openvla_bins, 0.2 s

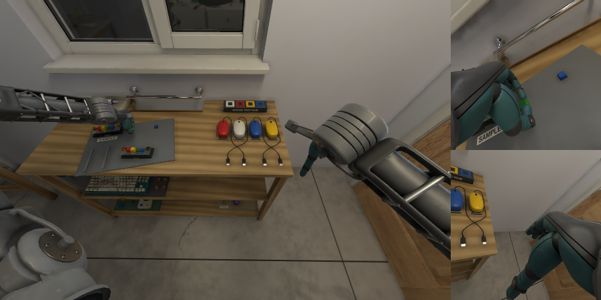R 244 23 471, 0 61 80, 65 -60 46, 96, tips 15 -12 123, 21 106 124, 4 106 125, -13 107 122. L -430 -97 787, 0 60 80, 21 78 -59, 5, tips 18 -32 107, 18 -60 108, 6 -44 67, -10 -40 59. Camera 625, 0 -61 -79

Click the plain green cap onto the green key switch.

128 128 128 128 128 128 255 128 128 128 128 128 128 128 128 128 128 128 128 143 155 108 127 138 139 0 128 128 128 128 128 128 128 128 127 128 127 127
